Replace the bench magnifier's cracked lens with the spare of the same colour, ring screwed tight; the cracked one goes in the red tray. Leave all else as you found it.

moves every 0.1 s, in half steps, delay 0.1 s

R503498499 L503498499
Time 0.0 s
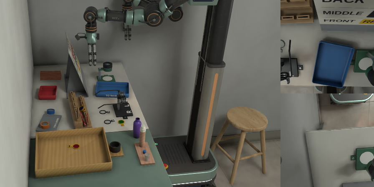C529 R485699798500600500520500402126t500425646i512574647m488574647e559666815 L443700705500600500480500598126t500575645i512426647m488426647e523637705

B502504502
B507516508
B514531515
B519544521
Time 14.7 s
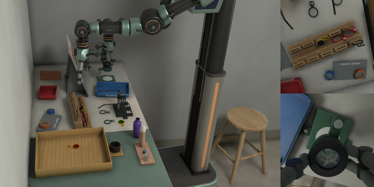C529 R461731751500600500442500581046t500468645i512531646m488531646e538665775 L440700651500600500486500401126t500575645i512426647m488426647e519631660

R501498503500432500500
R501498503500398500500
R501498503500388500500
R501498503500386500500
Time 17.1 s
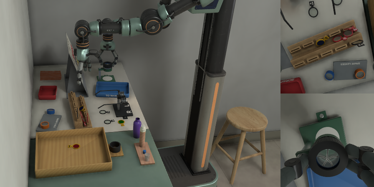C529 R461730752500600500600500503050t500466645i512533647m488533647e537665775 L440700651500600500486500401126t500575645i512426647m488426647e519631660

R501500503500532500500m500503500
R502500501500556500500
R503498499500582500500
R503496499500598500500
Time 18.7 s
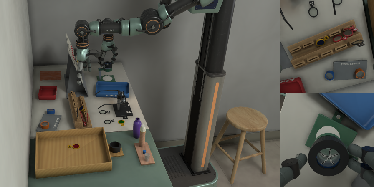C529 R461730752500600500420500440057t500463645i512537647m488537647e537665776 L440700651501600500486500401126t500575645i512426647m488426647e519631660

R503498499500606500500
R503498499499606502500
R503498499499606502500
R503498499500608500500
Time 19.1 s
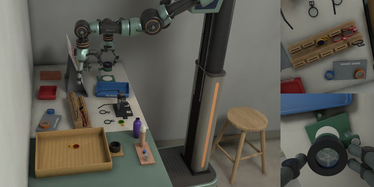C529 R461730752500600500401500513057t500463645i512537647m488537647e537665775 L440700651501600500486500401126t500575645i512426647m488426647e519631660

R501498498500604500500
R501498498500586500500t500505500i500495500m500495500
R501498498500550500500
R503498499500496500500t500505500i500495500m500495500
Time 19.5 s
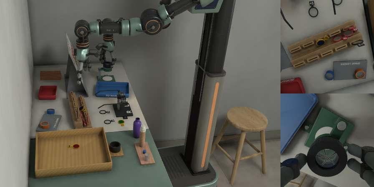C529 R461730752500600500434500575055t500463645i512536647m488536647e537665775 L440700651500600500486500401126t500575645i512426647m488426647e519631660

R502498501499438502500t500501500i500499500m500499500
R502498501500400500500t500513497i500490498m500490498
R502498501500388500500t500526492i500479495m500480495
R502498501500388500500t500536486i500472491m500473491
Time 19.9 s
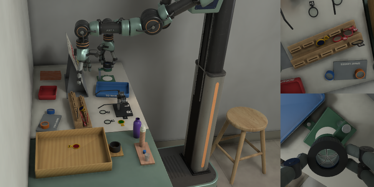C529 R461730752500600500413500550050t500466645i512533647m488532647e537665775 L440700651500600500486500401126t500575645i512426647m488426647e519631660

R502496501500386500500m500474492
R501496503500386500500t500534487m500474492
R501496503500386500500t500533488
R501496503500386500500t500532489i500474493m500476493
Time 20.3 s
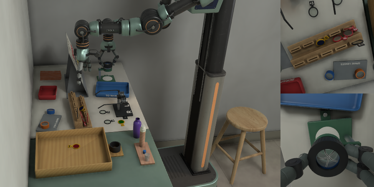C529 R461730752500600500404500471046t500468645i512532646m488531646e537665776 L440700651500600500486500401126t500575645i512426647m488426647e519631660

R501496503500384500500t500531489i500475493
R501496503500386500500t500530489
R501496503502384501500t500530490i500475493m500477494
R501496503502386501500
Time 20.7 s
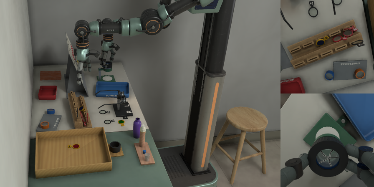C529 R461730752500600500457500410047t500468645i512532647m488531646e537665776 L440700651501600500486500401126t500575645i512426647m488426647e519631660

R501496503500388500500
R501496503500388500500
R502494501500388500500t500528490i500475493
R502494501502386501500
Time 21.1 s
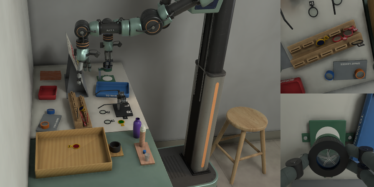C529 R461730752500600500536500407047t500468645i512532647m488532647e537665776 L440700651501600500486500401126t500575645i512426647m488426647e519631660

R502494501502386501500i500476493
R502494501500384500500t500527491
R502492501500388500500
R501492503501410503500
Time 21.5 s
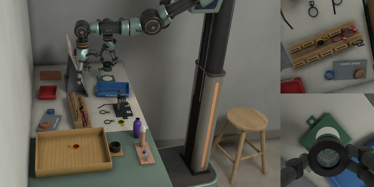C529 R461730752500600500593500464047t500468645i512532647m488532647e537665776 L440700651501600500486500401126t500575645i512426647m488426647e519631660

R501492503501456503500
R501492503500488500500
hold
hold
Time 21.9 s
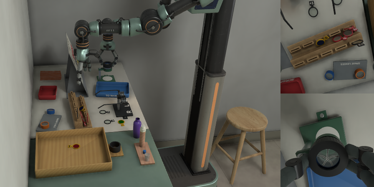C529 R461730751500600500600500504047t500468645i512532647m488531647e537665776 L440700651501600500486500401126t500575645i512426647m488426647e519631660

R501496503501502503500t500514497i500488498m500488498
R501498503501504503500t500499500i500499500m500499500
R501498503502506501500t500498500i500501500m500501500
R501498503500508500500t500498500i500502500m500503500
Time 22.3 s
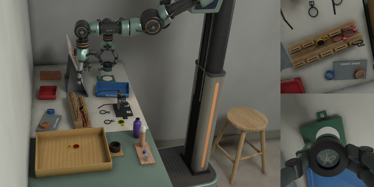C529 R461730752500600500600500503050t500466645i512533647m488532647e537665775 L440700651500600500486500401126t500575645i512426647m488426647e519631660

R501498503500522500500t500498500i500504500m500504500
R501498503500542500500t500498500
R502498501500570500500
R503498499500592500500
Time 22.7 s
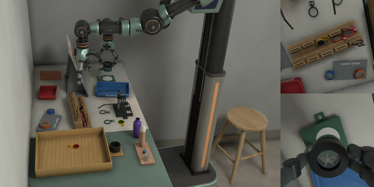C529 R461730752500600500598500481056t500464645i512536647m488536647e537665776 L440700651501600500486500401126t500575645i512426647m488426647e519631660

R504498500500604500500
R504498500500606500500
R502498501500606500500t500499500
R502498501500606500500
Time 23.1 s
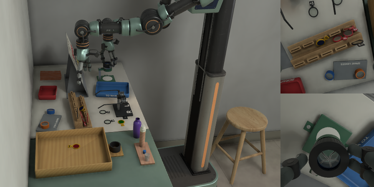C529 R461730752500600500567500426057t500463645i512537647m488537647e537665776 L440700651500600500486500401126t500575645i512426647m488426647e519631660

R503498499500604500500
R504498500500604500500
R504498500499604502500
R504498500499606502500
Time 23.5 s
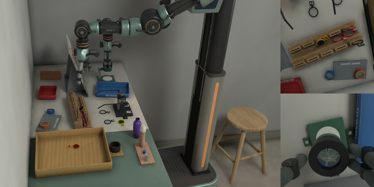C529 R461730752500600500497500400057t500463645i512537647m488537647e537665776 L440700651501600500486500401126t500575645i512426647m488426647e519631660

R503498499500604500500
R503498499500604500500
R503498499500606500500
R503498499500606500500
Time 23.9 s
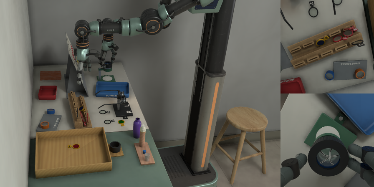C529 R461730752500600500422500437057t500463645i512537647m488537647e538665776 L440700651501600500486500401126t500575645i512426647m488426647e519631660

R503498499500606500500
R503498499500600500500t500504501i500496500m500496500
R503498499500566500500t500505501i500495500m500495500
R503498499500524500500t500505500i500494500m500495500
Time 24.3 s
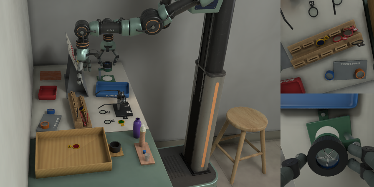C529 R461730752500600500400500497056t500463645i512536647m488536647e537665775 L440700651500600500486500401126t500575645i512426647m488426647e519631660

R502496501499464502500t500500499i500494500m500494500
R502496501500416500500t500514497i500490498m500490498
R502498501500392500500t500527492i500480495m500481495
R503498499500388500500t500537485i500472491m500473491
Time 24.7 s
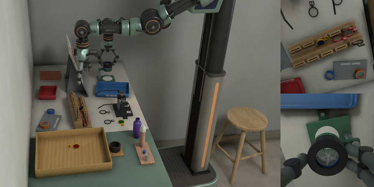C529 R461730752500600500402500480049t500466646i512533647m488532647e538665776 L440700651501600500486500401126t500575645i512426647m488426647e519631660

R503496499500384500500t500534487i500474492m500476492
R503496499500386500500t500532488
R503496499500388500500t500529490i500475493m500477494
R504496500500386500500t500528490i500476493m500478494
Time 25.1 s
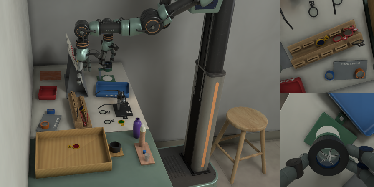C529 R461730752500600500447500415046t500468645i512532647m488531647e537665776 L440700651501600500486500401126t500575645i512426647m488426647e519631660

R504496500502386501500t500527491i500477493m500479494
R504496502502386501500
R504494502502388501500i500478494
R504494502501386498500
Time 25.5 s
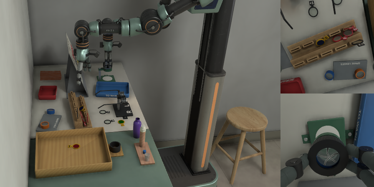C529 R461730752499600500526500404047t500468645i512532647m488531647e537665776 L440700651501600500486500401126t500575645i512426647m488426647e519631660

R504494502503386499500
R503492504502388501500
R503492504502386501500
R503492504500394500500
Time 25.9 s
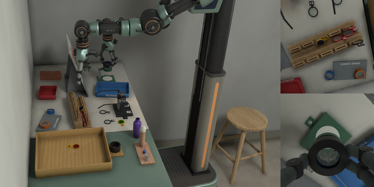C529 R461730751500600500589500455047t500468645i512532647m488531647e537665775 L440700651501600500486500401126t500575645i512426647m488426647e519631660

R502492505500432500500
R502492505502472501500
hold
hold
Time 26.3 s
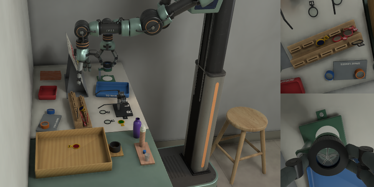C529 R461730751501600500600499504047t500468645i512532647m488531647e537665775 L440700651501600500486500401126t500575645i512426647m488426647e519631660

R501494507499502502500t500520494i500483496m500484496
R501496507499504502500t500507499i500494499m500495499
R501496507502506501500t500499500i500501500m500501500
R501496507502510501500t500498500i500502500m500502500
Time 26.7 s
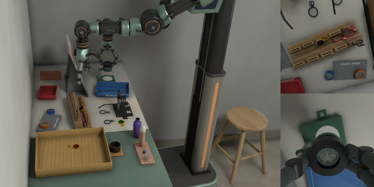C529 R461730751500600499600500504048t500467645i512533647m488531647e537665776 L440700651501600500486500401126t500575645i512426647m488426647e519631660

R500498504502524501500t500498500i500503500m500503500
R500498504500542500500t500497500i500504500m500503500
R501498503500570500500i500503500m500503500
R501498503500594500500t500499500
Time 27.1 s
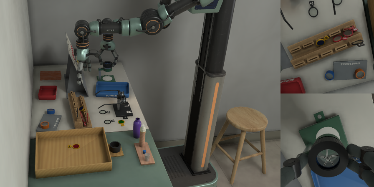C529 R461730752500600500599500487054t500464645i512536647m488535647e537665776 L440700651500600500486500401126t500575645i512426647m488426647e519631660

R502498501500602500500m500501500
R503496499500606500500
R504496500500604500500
R504498500500606500500t500499500
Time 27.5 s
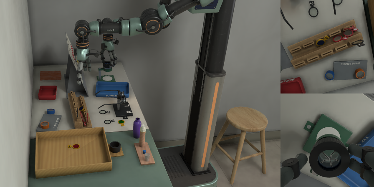C529 R461730752500600500567500426057t500463645i512537647m488537647e537665776 L440700651500600500486500401126t500575645i512426647m488426647e519631660

R504498502500604500500
R502498501500604500500
R503498499500604500500i500499500
R503498499500604500500
